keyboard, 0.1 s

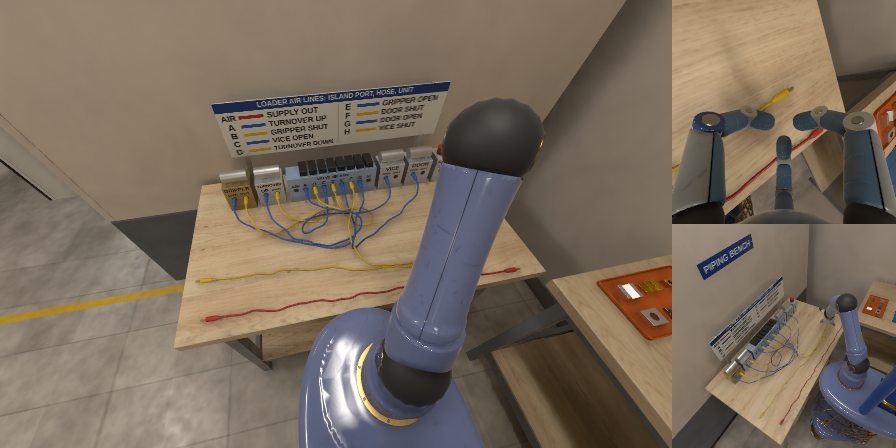R 438 630 452, 50 83 24, 70 -23 -67, 24, tips 0 -20 133, 17 10 132, -17 10 132. Base. Head -12 52. Camera 711, 0 79 62, 100 0 0

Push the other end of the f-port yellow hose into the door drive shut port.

> d2 f3 s3 e1 x1
